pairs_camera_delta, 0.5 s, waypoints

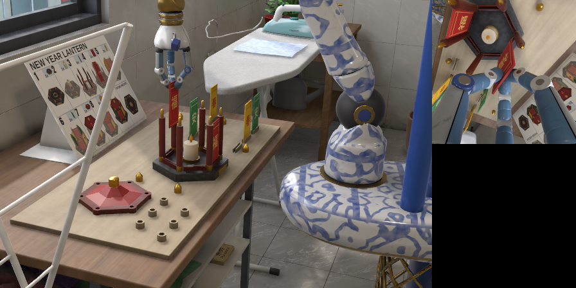R -108 -153 1595, 0 94 34, -94 -11 33, 1, tips 0 -10 147, 6 5 146, -6 5 146. Base. Camera 671, 3 -93 -36

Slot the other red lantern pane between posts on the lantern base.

position x=-3 y=+51 z=+19 rotation rx=+0.0 ry=-0.2 rz=+0.3 grip=-1 thumb thumb_x=+0 thumb_y=+7 thumb_z=-3 index index_x=-8 index_y=-5 index_z=-5 middle middle_x=+7 middle_y=-6 middle_z=-4 | base forward=+0 left=+0 turn_left=+0.0
